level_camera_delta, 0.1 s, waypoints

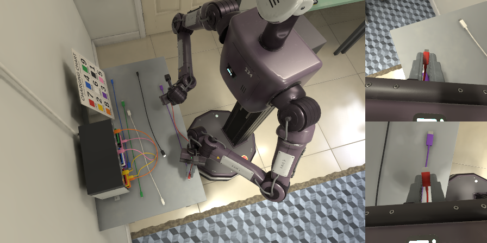R -33 1176 598, -23 89 40, 87 0 50, 14. L 76 1175 205, -11 75 -66, -99 0 16, 10. Base. Camera 1255, 3 93 37, 100 -4 0

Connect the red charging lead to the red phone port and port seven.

R495487486500487500486 L488485508497525501490 B500500500
